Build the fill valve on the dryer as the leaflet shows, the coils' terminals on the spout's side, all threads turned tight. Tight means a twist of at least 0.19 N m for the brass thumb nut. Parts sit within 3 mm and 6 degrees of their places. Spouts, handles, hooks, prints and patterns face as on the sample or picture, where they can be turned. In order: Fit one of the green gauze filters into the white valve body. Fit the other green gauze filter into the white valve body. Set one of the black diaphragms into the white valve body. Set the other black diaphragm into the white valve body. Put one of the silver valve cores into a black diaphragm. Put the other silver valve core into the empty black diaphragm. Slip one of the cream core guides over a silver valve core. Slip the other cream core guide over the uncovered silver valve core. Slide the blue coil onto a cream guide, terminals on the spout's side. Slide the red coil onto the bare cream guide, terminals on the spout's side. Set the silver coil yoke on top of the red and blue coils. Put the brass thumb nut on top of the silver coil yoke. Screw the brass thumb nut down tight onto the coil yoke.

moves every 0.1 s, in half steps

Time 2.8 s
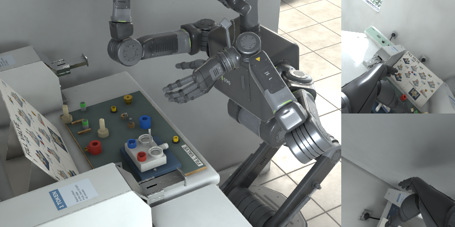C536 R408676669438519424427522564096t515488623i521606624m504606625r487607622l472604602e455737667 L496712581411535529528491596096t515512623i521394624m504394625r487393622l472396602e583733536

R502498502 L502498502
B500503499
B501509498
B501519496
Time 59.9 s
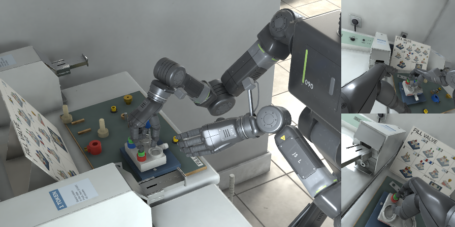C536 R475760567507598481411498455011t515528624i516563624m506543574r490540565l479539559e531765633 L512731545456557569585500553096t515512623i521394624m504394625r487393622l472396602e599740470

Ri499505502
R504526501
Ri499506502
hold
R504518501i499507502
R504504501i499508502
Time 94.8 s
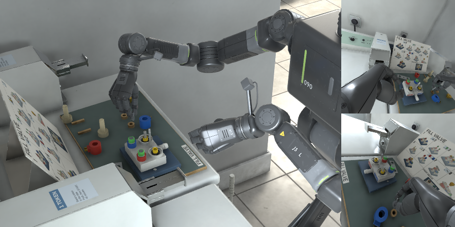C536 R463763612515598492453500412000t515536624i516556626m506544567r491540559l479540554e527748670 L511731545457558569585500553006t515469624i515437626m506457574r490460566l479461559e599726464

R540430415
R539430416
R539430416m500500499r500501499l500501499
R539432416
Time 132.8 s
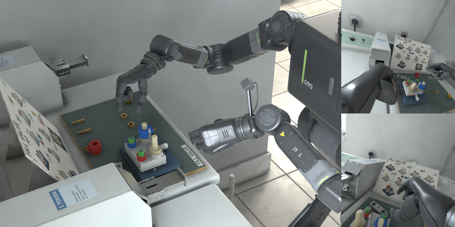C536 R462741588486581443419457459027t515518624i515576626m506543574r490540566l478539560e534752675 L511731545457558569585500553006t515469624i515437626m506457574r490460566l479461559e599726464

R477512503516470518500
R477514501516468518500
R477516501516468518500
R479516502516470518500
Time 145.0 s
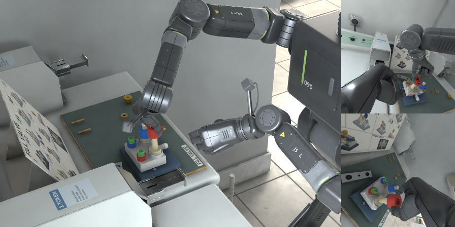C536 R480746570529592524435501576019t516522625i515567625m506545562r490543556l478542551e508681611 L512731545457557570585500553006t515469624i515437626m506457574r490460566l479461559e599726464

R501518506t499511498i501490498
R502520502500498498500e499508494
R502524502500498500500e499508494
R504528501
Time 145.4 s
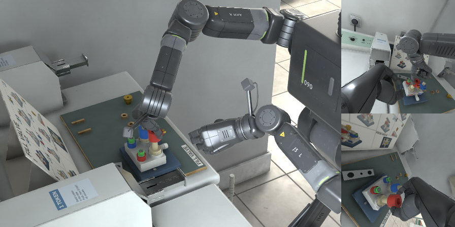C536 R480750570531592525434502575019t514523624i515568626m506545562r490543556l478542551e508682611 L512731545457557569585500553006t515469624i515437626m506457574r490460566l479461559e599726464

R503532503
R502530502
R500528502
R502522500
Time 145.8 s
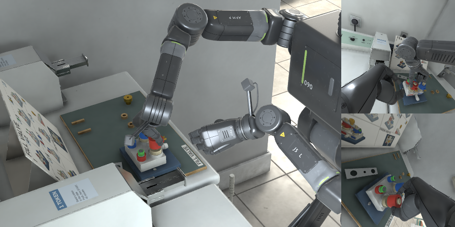C536 R480757570530592525433502575019t514523624i515568626m506545562r490543556l478542551e507686610 L512731545457557570585500553006t515469624i515437626m506457574r490460566l479461559e599726464

R502512500
R502502502
R502500502
hold
hold
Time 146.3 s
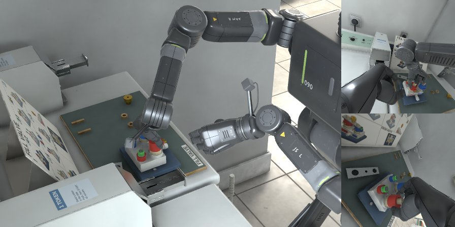C536 R480759570530592525433502575019t514523624i515568626m506545562r490543556l478542551e507687610 L512731545457557570585500553006t515469624i515437626m506457574r490460566l479461559e599726464

Rt501505499i501495499
R502498502t501500500i500499500
R502496502t500499500i500501500
R502494502t500499500i500502500
R502484502t500498500i500502500
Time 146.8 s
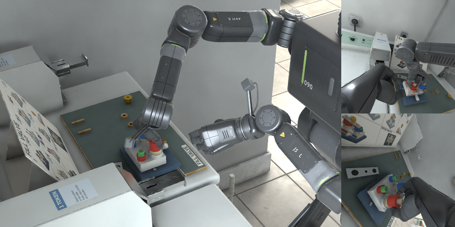C536 R480758570530592525433502575022t514521625i515570626m506545562r490543556l478542551e507687610 L512731545457557570585500553006t515469624i515437626m506457574r490460566l479461559e599726464

R502472500t500497500i500503500
R504456501t500496500i500505500m500499504r500498503l501498502
R503448503t500499500m500498507r500499503l500499503
R502454502m500499508r500498506l501498506e506474501
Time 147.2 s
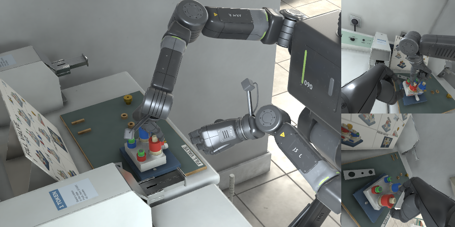C536 R481750570530592525433502575026t514518625i515574626m506543567r490542559l478540553e508683611 L512731545457557570585500553006t515469624i515437626m506457574r490460566l479461559e599726464

R502468502m500499507l500500504
R502482500m500500505l500500502
Rr500500502l500500502
Rr500500502
Rr500500502
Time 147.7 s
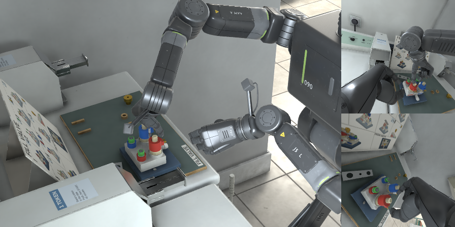C536 R481747570530592525433502575026t514518625i515575626m506543573r490541564l478540558e508681611 L512731545457557570585500553006t515469624i515437626m506457574r490460566l479461559e599726464

R502498502m500500501r500500502l501500501
hold
hold
Rr500499501l500499501
hold
R501498504
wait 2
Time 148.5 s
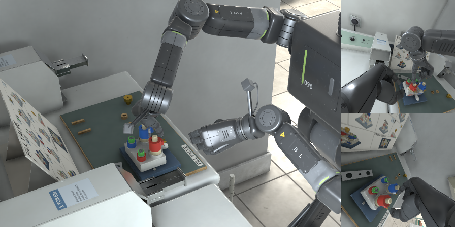C536 R480747570530592525433502575026t514518625i515575626m506543574r490540566l478539560e508681611 L512731545457557570585500553006t515469624i515437626m506457574r490460566l479461559e599726464

hold
R502494500498494500500t500498500i500502500
R502488500498488500500t500494500i500506500
R502480500496478499500
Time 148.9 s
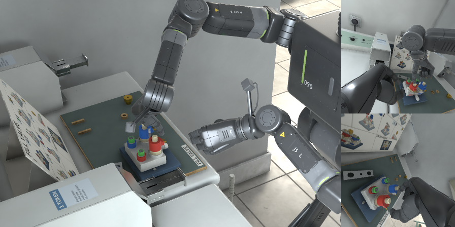C536 R480746570529592526429503571031t514515625i515579626m506543574r490540566l478539560e508680612 L512731545457557570585500553006t515469624i515437626m506457574r490460566l479461559e599726464

R502478500495470497500
R500474500493464496500
R498474500493462496500
R492474498493460496500
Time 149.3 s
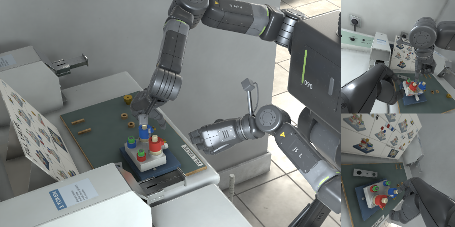C536 R480741570525593528414507550034t514513625i515581626m506543574r490540566l478539560e508676618 L512731545457557570585500553006t515469624i515437626m506457574r490460566l479461559e599726464

R486480497493462496500e502482529
R482492496490462498500e500488529
R480502496490462498500
R482510496493462496500
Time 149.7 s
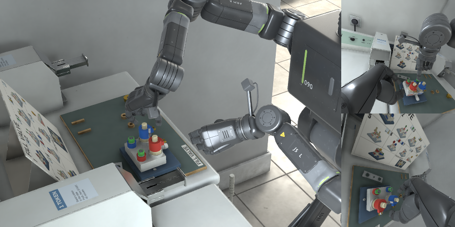C536 R476740569519594529404512525034t514513625i515581626m506543574r490540566l478539560e508673624 L512731545457557570585500553006t515469624i515437626m506457574r490460566l479461559e599726464

R484514497493462496500
R486516497493462496500
R486518497492462498500
R486518497492462498500
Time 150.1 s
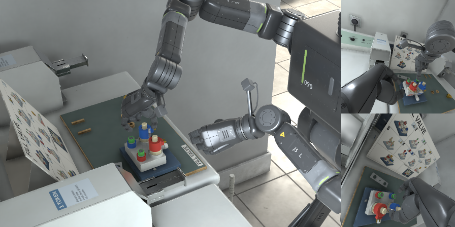C536 R472744568513595529401515498034t514513625i515581626m506543574r490540566l478539560e507676630 L512731545457558569585500553006t515469624i515437626m506457574r490460566l479461559e599726464

R486518497492460498500
R488518497491462496500e497512534
R488518497491462496500
R486518499493462496500
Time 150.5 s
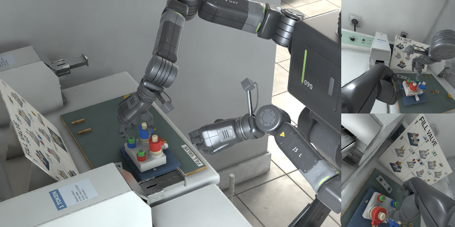C536 R469748567508596526406516470034t514513625i515581626m506543574r490540566l478539560e506679637 L512731545457558569585500553006t515469624i515437626m506457574r490460566l479461559e599726464

R486518497492462498500
R486518497492462498500
R488518497493462496500
R486516497491462496500
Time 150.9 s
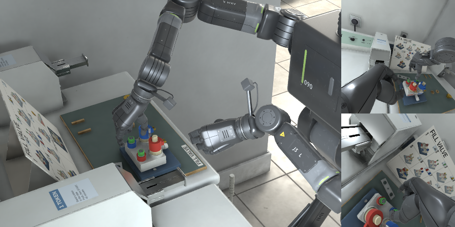C536 R466752566504597523418516445034t514513625i515581626m506543574r490540566l478539560e505684643 L512731545457558569585500553006t515469624i515437626m506457574r490460566l479461559e599726464

R486518497491462496500
R486518499490462498500e499522522
R488518497493462496500e499520514
R488518497493460496500
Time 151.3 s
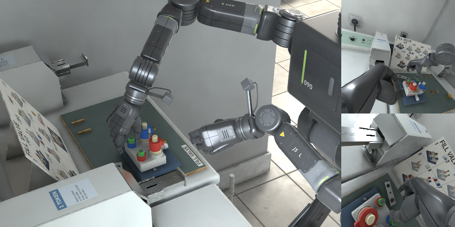C536 R462756566501598518436515424034t514513625i515581626m506543574r490540566l478539560e505688647 L512731545457558569585500553006t515469624i515437626m506457574r490460566l479461559e599727464

R489518495493460496500
R486518499492462498500
R486516499492462498500
R486518497492462498500
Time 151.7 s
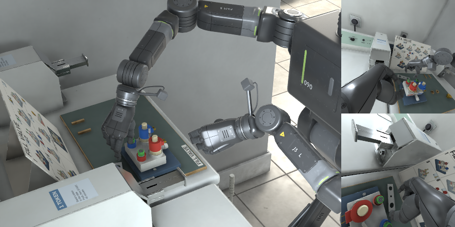C536 R459761565499599513460511409034t514513625i515581626m506543574r490540566l478539560e504695649 L511731545457558569585500553006t515469624i515437626m506457574r490460566l479461559e599726464

R486518497493460496500
R486518497493460496500
R486518497492462498500
R486518497492462498500
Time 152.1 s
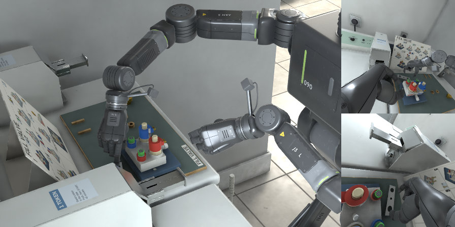C536 R456765564498600507485507401034t514513625i515581626m506543574r490540566l478539560e503703647 L511731545457558569585500553006t515469624i515437626m506457574r490460566l479461559e599726464

R486518497492460498500
R486516497493462496500e495528456
R488516497495466497500
R492510498494474499500
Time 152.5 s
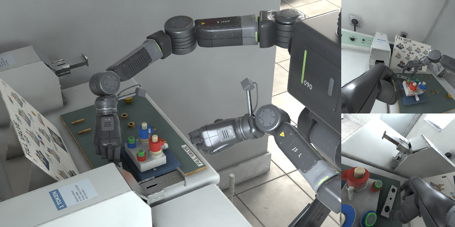C536 R453769563500600502511502401034t514513625i515581626m506543574r490540566l478539560e503709639 L511731545457558569585500553006t515469624i515437626m506457574r490460566l479461559e599727464

R497506497496482499500
R500502500
R502498500500496502500
R502498500
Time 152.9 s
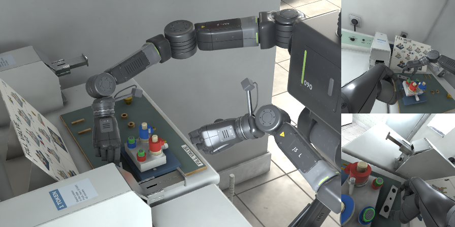C536 R452769563500600500517500401034t514513625i515581626m506543574r490540566l478539560e503711636 L512731545457558569585500553006t515469624i515437626m506457574r490460566l479461559e599727464

hold
hold
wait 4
R504496499
hold
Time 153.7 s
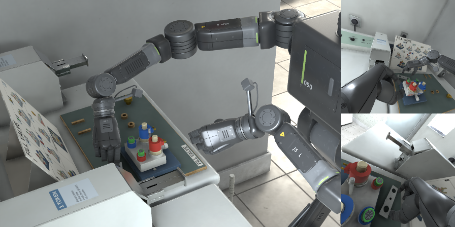C536 R452769563499600500517500401034t514513625i515581626m506543574r490540566l478539560e503711636 L512731545457558569585500553006t515469624i515437626m506457574r490460566l479461559e599727464

hold
hold
R506510493
R511524488500500498500
R514534485
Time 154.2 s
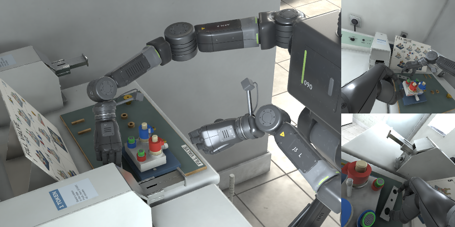C536 R453773561500600501517500401034t514513625i515581626m506543574r490540566l478539560e503712635 L512731545457558569585500553006t515469624i515437626m506457574r490460566l479461559e599727464

R509532488
R506526493
R504518499
R504510501
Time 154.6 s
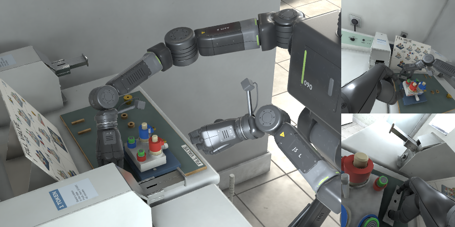C536 R454778560500600501517501401034t514513625i515581626m506543574r490540566l478539560e503716633 L511731545457558569585500553006t515469624i515437626m506457574r490460566l479461559e599727464

R502502500
R500498500500504500500
R496498501500510500500
R491498502500518500500
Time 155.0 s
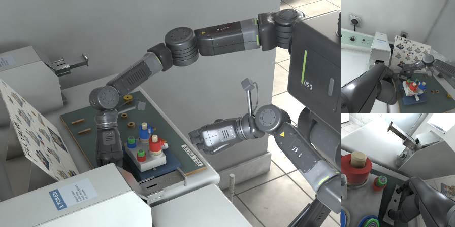C536 R453778560501600500512500401034t514513625i515581626m506543574r490540566l478539560e503716633 L512731545457558569585500553006t515469624i515437626m506457574r490460566l479461559e599727464

R489498504500524500500t501500500
R487498503500526500500e501488515
R487498505500526500500i500500499
R491498504500520500500
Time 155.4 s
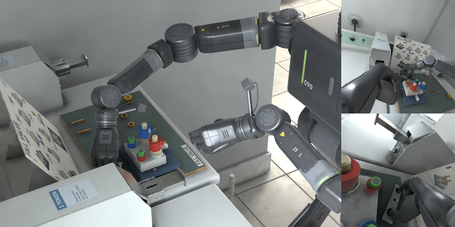C536 R450778560501600500495500400034t515513625i515581625m506543574r490540566l478539560e503714636 L512731545457558569585500553006t515469624i515437626m506457574r490460566l479461559e599726464

R496498501500514502500
hold
R502492500i500500501
R502480500500500500500
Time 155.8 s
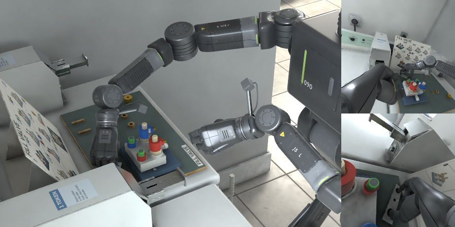C536 R450778560500600500491500400035t515513625i515581625m506543574r490540566l478539560e503714638 L511731545457558569585500553006t515469624i515437626m506457574r490460566l479461559e599726464

R502468500
R502462500
R504466501
R504478501
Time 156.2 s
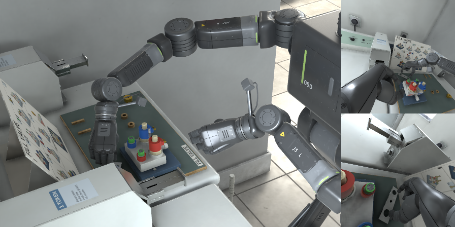C536 R450771561500600500491500400034t515513625i515581626m506543574r490540566l478539560e503711639 L512731545457558569585500553006t515469624i515437626m506457574r490460566l479461559e599726464

R502488500
hold
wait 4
Rt500499500i500501500
Rt500494501i500507501
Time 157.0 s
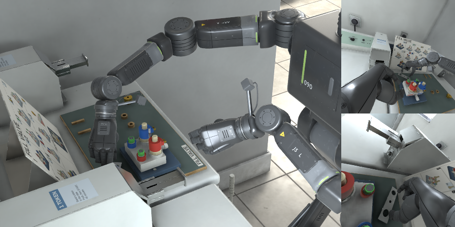C536 R449771561500600500491500400035t515512625i515582626m506543574r490540566l478539560e503710639 L512731545457558569585500553006t515469624i515437626m506457574r490460566l479461559e599726464

Rt500485501i500516500
Rt500479499i500521498
Rt500482497i500517497
hold
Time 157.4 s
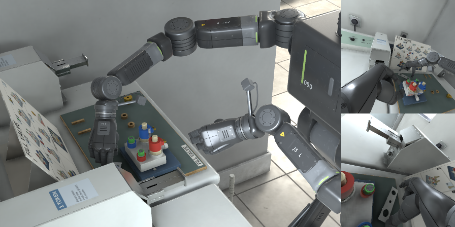C536 R449771561500600500491500400068t515491624i515604624m506543574r490540566l478539560e503710639 L511731545457558569585500553006t515469624i515437626m506457574r490460566l479461559e599726464

hold
hold
Rt500499500
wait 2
R502494498500506500500t500509502i500492502
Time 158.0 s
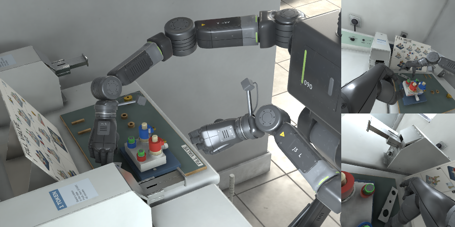C536 R449771561501600500490500400072t515488623i515605624m506543574r490540566l478539560e503710639 L511731545457558569585500553006t515469624i515437626m506457574r490460566l479461559e599726464

R504492499500514500500t500514502i500487502
R504488501500522500500t500515500i500484498
R502486502500528500500t500512495i500488494
R502482500500534500500t500510489i500490487e500466516
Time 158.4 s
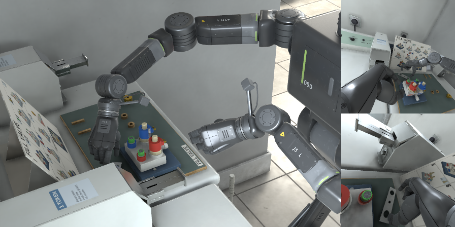C536 R449769561501600500474500403044t515506622i515586621m506543574r490540566l478539560e503708642 L512731545457558569585500553006t515469624i515437626m506457574r490460566l479461559e599726464

R502480500500538500500t501511484i501489485e501458515
R504480499500538500500t501509487i502490489e501464513
R504482499500540502500t500505496i500500499e500466510
R504484499500540502500t499506499i500496499m500500499r500500499l501501499e503462505
